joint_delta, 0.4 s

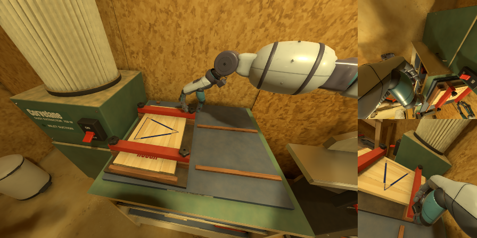R joints 133 46 -97 104 103 -51 -13, 746 -62 909, 0 1 -100, 38 92 1, 34, tips 13 28 153, 33 78 154, 6 87 155. L joints 109 140 -97 130 147 -61 83, 297 474 912, 51 -86 0, 0 0 100, 45, tips 21 -25 153, 30 -90 154, 6 -90 155. Torso joints 294. Base. Head 0 40. Camera 259 0 1253, 77 0 -64, 0 -100 0

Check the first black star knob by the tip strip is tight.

R500500500499500499498515t507496500i497513501m500507500 L500500500500500500500501t500500500i500500500m500500500 B500500500 E500500
